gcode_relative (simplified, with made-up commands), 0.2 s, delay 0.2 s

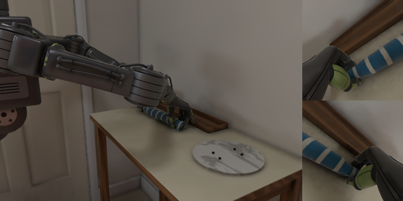R 602 -86 16, 4 1 -100, 100 7 4, 10, tips 15 29 125, 21 56 126, 3 53 126, -13 48 122, -28 90 109. L 588 164 19, 5 0 -100, -100 -7 -5, 20, tips 15 -21 126, 22 -56 127, 4 -56 127, -12 -58 122, -28 -49 109. Base. Camera 44 -886 396, 46 84 -28, 88 -48 0

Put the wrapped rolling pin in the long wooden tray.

T1 G91 G1 X-1.2 Y-0.3 Z26.9 A0.0 B0.0 C0.0 S0.5
T2 G91 G1 X0.1 Y-0.2 Z26.7 A0.0 B0.0 C0.0 S5.5
